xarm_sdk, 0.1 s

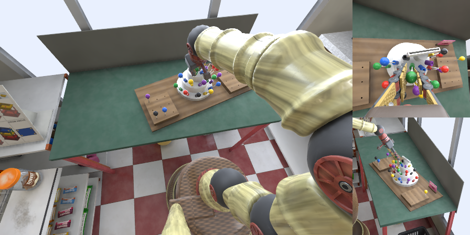R 555 29 217, 49 -14 -86, 25 -92 29, 21. Camera 36 185 717, 47 -5 -88, -11 -99 0
arm.set_servo_cartesian([554.5, 28.8, 216.7, 161.4, -24.6, 23.1])
arm.set_gripper_position(133)

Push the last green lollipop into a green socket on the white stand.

arm.set_servo_cartesian([557.3, 27.6, 210.8, 161.5, -24.7, 23.1])
arm.set_gripper_position(76)
